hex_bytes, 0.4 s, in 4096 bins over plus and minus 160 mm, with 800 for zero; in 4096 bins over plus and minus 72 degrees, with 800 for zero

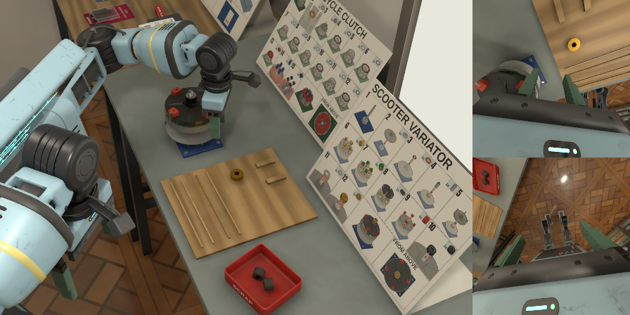R -214 742 542, 0 100 0, -34 0 -94, 110. L -42 982 1104, 0 100 0, -20 0 -98, 49. Base. Camera 1946, 0 70 71, 100 0 0

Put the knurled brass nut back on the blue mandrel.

8008008008008008000009AE9BD9688048016568EF800800800
